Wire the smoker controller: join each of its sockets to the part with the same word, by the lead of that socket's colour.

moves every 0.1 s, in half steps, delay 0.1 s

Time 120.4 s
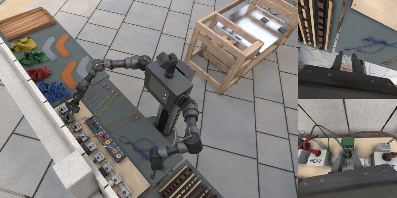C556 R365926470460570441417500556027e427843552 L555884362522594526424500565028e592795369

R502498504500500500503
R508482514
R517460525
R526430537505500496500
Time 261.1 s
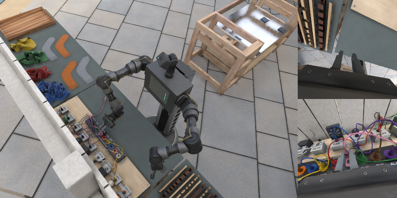C556 R435918439434547441434500575012e443834503 L555884361522594526424500565028e591796369

R508520494498500501500
R508524494
R503518497
R500514500
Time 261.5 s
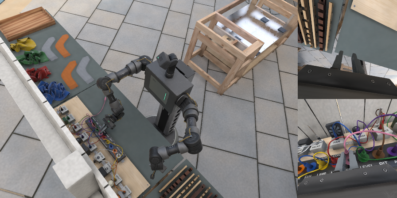C556 R437922438433546441434500575012e444836501 L555884361522594526424500565028e591796369

R501512502e495510504
R501512502
R499510503
R500510500
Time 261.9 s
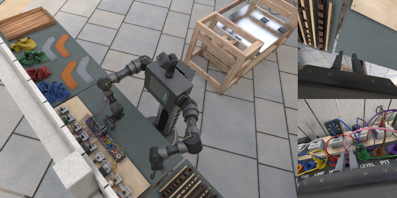C556 R437924439433546441434500575012e444838501 L555884361522594526424500565028e591796369

R500510500
hold
hold
R500504500
hold
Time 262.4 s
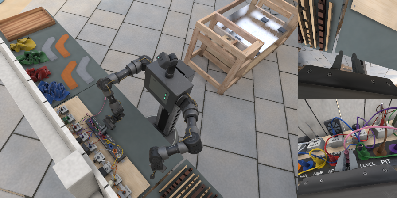C556 R437925439433545441434500575012e445839500 L555884361522594526424500565028e591796369

hold
R500512500501500497500
R500520500503500497500
R501526502e503514503
R501530502505500496500e498516505
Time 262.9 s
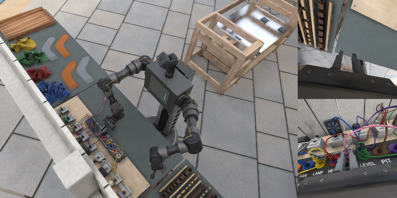C556 R437926439433545441434500575012e445839500 L555884362522594526424500565028e591796369

R501528502e497516508
R501532502506500493500e498514505
hold
hold
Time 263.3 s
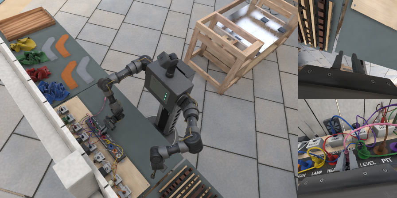C556 R437927439433544441434500575012e444841501 L555883362522594525424500565028e591796369

R501520502506500493500
R500508500505500496500
R500504500503498497500
R500500500
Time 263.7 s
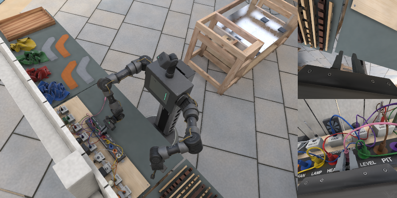C556 R437927439433545441434500575012e443842503 L555884361522594526424500565028e591796369

R500500500502500499500
hold
hold
hold
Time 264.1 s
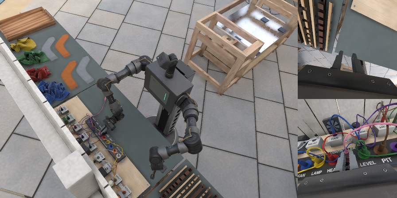C556 R437927439433546441434500575012e443842503 L555884361522594526424500565028e591796369

R500500500500500500515
hold
hold
hold
hold
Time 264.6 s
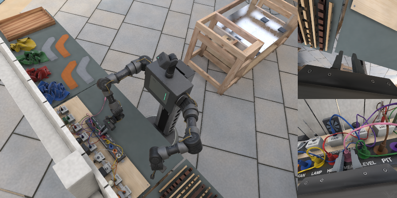C556 R436927438433546441434500575027e443842503 L555884361522594526424500565028e591796369

hold
R508492508500500500504
R521478519
R529460527503496501500
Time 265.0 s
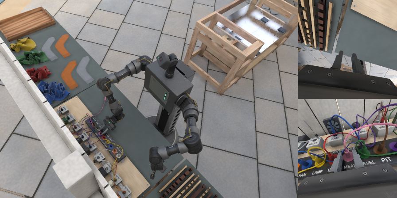C556 R437926439433546442434500575031e443842503 L555884361522594526424500565028e591796369

R531440526509488505500
R527420521515480511500
R517404514525466518500
R504400515536456524500
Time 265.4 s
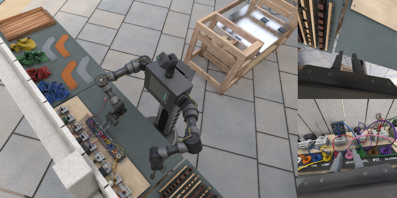C556 R443914444437548439427492568031e437849516 L555884361522594526424500565028e591796369

R495412539548456525500e481346512
R491442571558464523500e497358512
R484470596564470523500e509366505
R482492606567476519500e519378498
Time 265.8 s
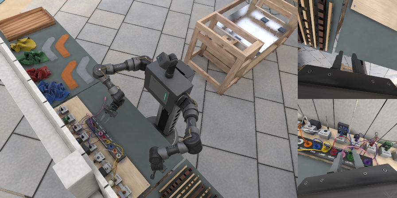C556 R442898453446559440416461538031e433826520 L555884361522594526424500565028e591796369

R481508608572482515500e526398489
R483514607576488509500e522426491
R484520611579494501500e525436487
R486520615576500494500e524444490
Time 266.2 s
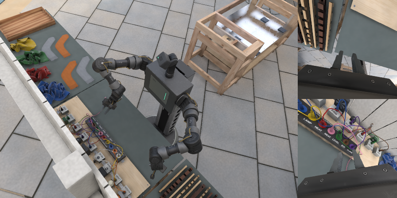C556 R439900474446577466417444503031e437807520 L555884361522594526424500565028e591796369

R488520618572506486500e514462498
R489520622569512479500e501484513
R490520628564522471500e488500529
R492524629557530465500
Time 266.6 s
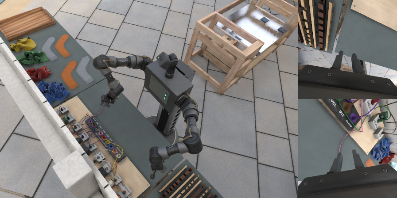C556 R437904497454589508412456482031e439799521 L555884361522594526424500565028e591796369

R495530631548536460500
R498544627541538459500
R496564617536532463500
R495582600532524469500
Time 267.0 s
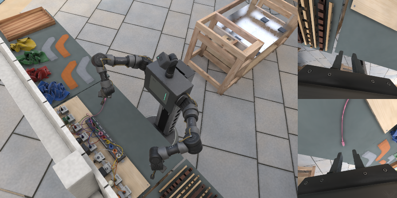C556 R436911522485589544401485495031e434805531 L555884361522594526424500565028e591796369

R497590569525514478500
R500582535518508486500
R503558512510504493500
R503532503
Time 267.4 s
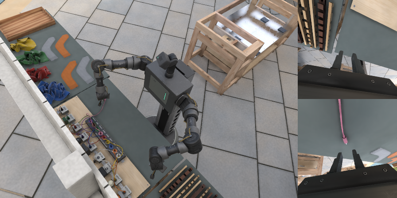C556 R435927534502581558400500503031e430821531 L554884361522594526424500565028e591796369

hold
R500504500
hold
hold
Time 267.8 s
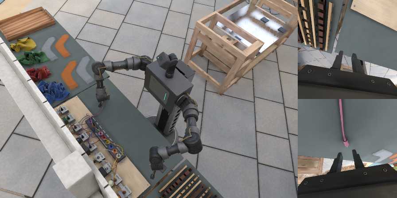C556 R436930535502581559400500504031e430825530 L555884361522594526424500565028e591796369

hold
hold
R501502502500500500496
R498520501
